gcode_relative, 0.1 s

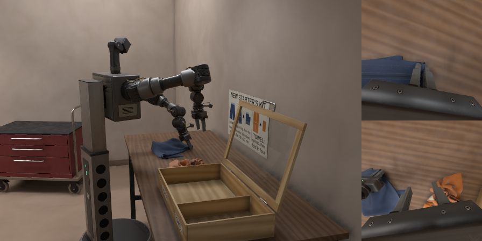R 484 -319 214, 17 0 -99, 0 -100 0, 51. L 560 -91 18, 41 -10 -90, -25 -97 0, 8. Base. Camera -738 -1957 717, 53 82 -22, 84 -55 -1

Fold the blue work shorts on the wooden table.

T2 G91 G1 X0.0 Y0.0 Z0.0 A0.0 B0.0 C0.0 S0.0
